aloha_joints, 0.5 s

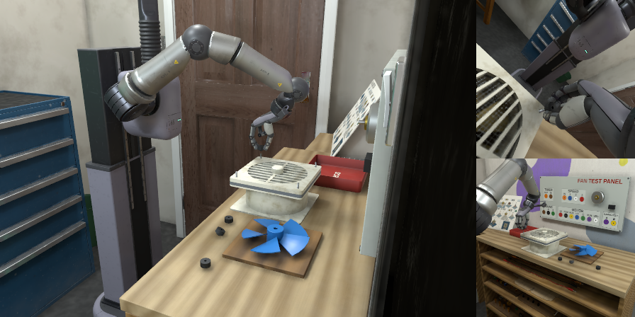R joints 132 -5 25 75 2 -91 -150, 433 -3 133, 0 -1 -100, -100 9 0, 15, tips 12 26 104, 19 53 105, 5 53 105, -8 36 47. Torso joints 696. Base. Camera 803 -1007 463, -38 86 -33, 91 41 0
[2.297, -0.093, 0.429, 1.305, 0.043, -1.595, -2.625, 0.18, 0.012, 0.026, 0.104, 0.019, 0.053, 0.105, 0.005, 0.053, 0.105, -0.008, 0.036, 0.047, 0.696, 0.000, 0.000, 0.000]

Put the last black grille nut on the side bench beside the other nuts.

[2.299, -0.093, 0.430, 1.300, 0.044, -1.603, -2.622, 0.00, 0.012, 0.037, 0.100, 0.019, 0.049, 0.103, 0.005, 0.048, 0.103, -0.008, 0.036, 0.047, 0.696, 0.000, 0.000, 0.000]
